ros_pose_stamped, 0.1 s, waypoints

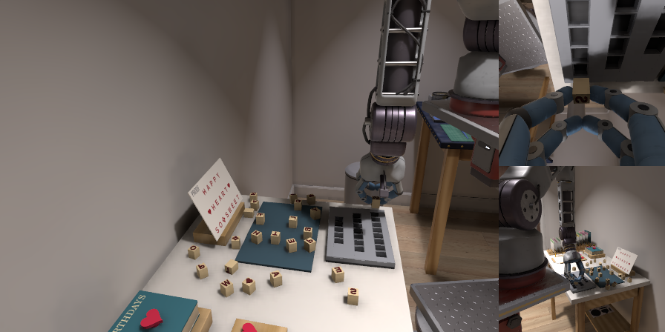R 494 109 70, -12 -48 -87, 97 -25 0, 13, tips 18 -15 147, 18 15 147, -18 6 144, -18 -6 144. Base. Camera 800 862 491, 0 -92 -40, -100 3 -6
pose: {position: {x: 0.4942, y: 0.1095, z: 0.0698}, orientation: {x: 0.766, y: 0.590, z: -0.203, w: 0.157}}
gripper: {position: 0.0131}
thumb: {thumb_x: 0.0184, thumb_y: -0.0146, thumb_z: 0.1468}
index: {index_x: 0.0184, index_y: 0.0145, index_z: 0.1466}
middle: {middle_x: -0.0184, middle_y: 0.0064, middle_z: 0.1438}
ring: {ring_x: -0.0184, ring_y: -0.0064, ring_z: 0.1438}
base: {forward: 0.0000, left: 0.0000, turn_left: 0.000}

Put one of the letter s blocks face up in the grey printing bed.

pose: {position: {x: 0.4945, y: 0.1099, z: 0.0684}, orientation: {x: 0.764, y: 0.591, z: -0.204, w: 0.161}}
gripper: {position: 0.0006}
thumb: {thumb_x: 0.0184, thumb_y: -0.0066, thumb_z: 0.1438}
index: {index_x: 0.0184, index_y: 0.0027, index_z: 0.1417}
middle: {middle_x: -0.0184, middle_y: 0.0027, middle_z: 0.1420}
ring: {ring_x: -0.0184, ring_y: -0.0027, ring_z: 0.1421}
base: {forward: -0.0001, left: 0.0000, turn_left: 0.000}
